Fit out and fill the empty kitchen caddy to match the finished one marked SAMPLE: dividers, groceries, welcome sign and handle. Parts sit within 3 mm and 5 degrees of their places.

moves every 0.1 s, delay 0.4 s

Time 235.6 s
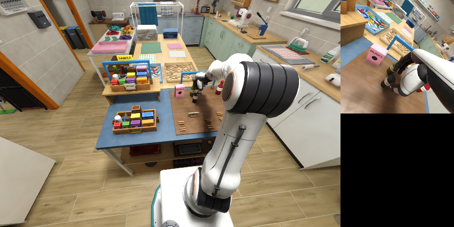C549 R554637427499600507491493599044t521534677i533599678m509600678r486557594l470556585e542535297

R501510500501497500500
R501515500500496500500
R501516500500496500500
R501513499500496500500
R501510498500497500500
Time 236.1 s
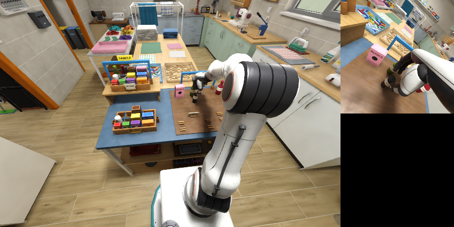C549 R554637427500600508490492599044t521534677i533599678m509600678r486557594l470556585e542535297

R500505499
R500501499
hold
hold
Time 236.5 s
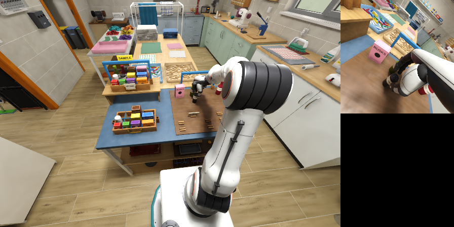C549 R554644427499600508484492598044t521534677i533599678m509600678r486557594l470556585e543537301

Rt500503500i500496500m500497500
Rt500505500i500493500m500495500
Rt500505500m500495500
Rt500505500i500493500m500495500
Rt500504500i500493500m500495500
